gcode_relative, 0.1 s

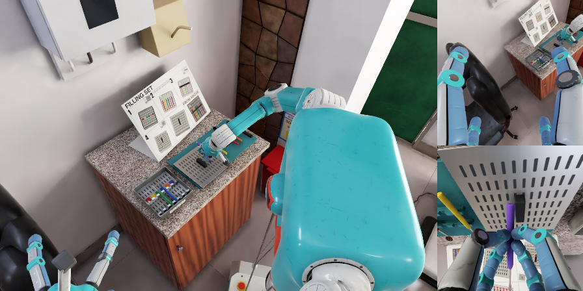R 418 -356 848, 41 -29 -86, 91 22 36, 7, tips 0 -9 122, 11 0 123, 0 11 123, -11 0 122. L 441 329 1341, 47 -71 -52, -62 -69 38, 126, tips 0 73 123, 73 0 123, 0 -73 123, -73 0 123. Base. Camera 202 442 1792, 13 -66 -74, -98 -21 1

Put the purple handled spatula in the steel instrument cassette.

T1 G91 G1 X9.7 Y20.4 Z-1.6 A1.5 B2.7 C0.2 S0.0
